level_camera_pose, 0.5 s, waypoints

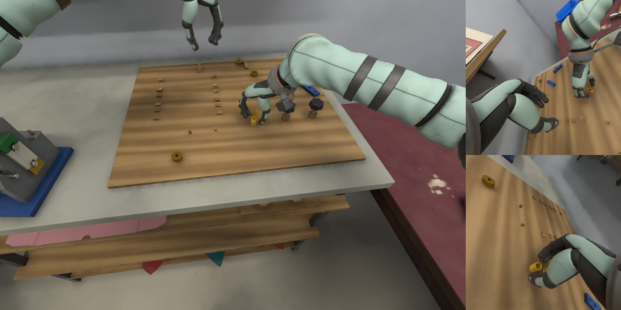R 53 368 416, 0 100 0, -80 0 60, 32, tips 13 17 104, 18 61 106, 4 61 105. L -58 197 453, 1 100 0, -79 0 -61, 31, tips 13 -17 104, 18 -61 105, 3 -61 105. Base. Head 0 34. Camera 400, 0 78 62, 100 0 0
R513592354500600500420500560032t500500500i500500500m500500500 L486549363501600500421500439031t500500500i500500500m500500500 B500500500 E500500

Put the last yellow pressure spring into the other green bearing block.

R513592354500600500420500560011t500511500i500493499m500489500
